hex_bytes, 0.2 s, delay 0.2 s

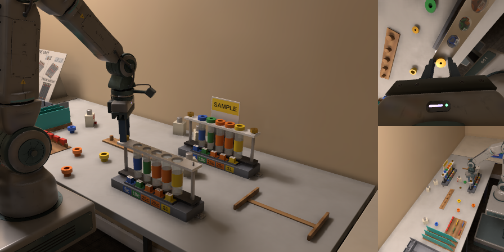R -193 417 1075, 0 100 0, -5 0 -100, 33. Base. Camera 582, 1 33 94, 100 -2 0

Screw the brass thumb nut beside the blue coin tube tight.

8008008008007FF315B26800800800
